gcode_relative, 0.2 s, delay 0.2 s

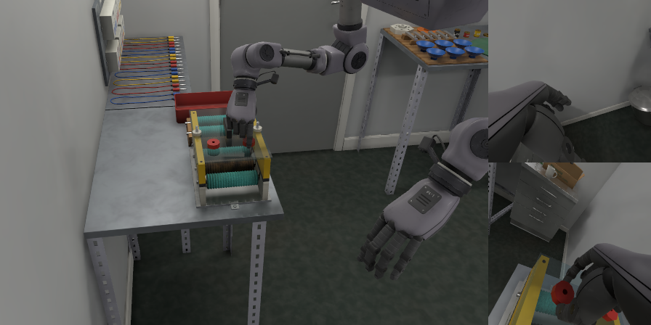R 329 -184 169, 0 1 -100, 56 83 0, 17, tips 15 24 124, 22 67 126, 5 44 63, -12 43 56, -28 40 52. L 355 387 285, 0 0 -100, -100 0 0, 96, tips 15 12 123, 26 -105 124, 5 -106 125, -16 -106 122, -40 -102 103. Base. Camera 840 729 836, -39 -71 -58, -88 47 2

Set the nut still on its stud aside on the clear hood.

T1 G91 G1 X0.1 Y0.1 Z-0.4 A0.0 B0.0 C0.0 S20.1
T1 M100 (thumb) 0.0 -2.3 0.2
T1 M100 (index) 0.1 1.4 0.2
